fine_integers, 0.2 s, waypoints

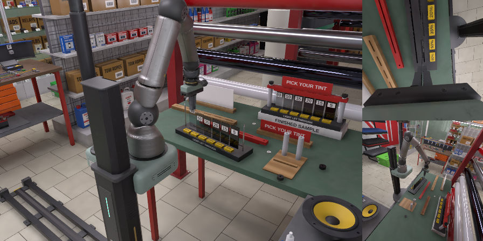R 412 55 143, 0 0 -100, -99 12 -1, 3. Base. Camera -654 -767 715, 69 58 -43, 63 -78 -4
41203,5471,14289,-20790,23535,-88,271,0,0,0

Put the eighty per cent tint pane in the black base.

40739,5309,13289,-20765,23595,92,1,-9,2,0
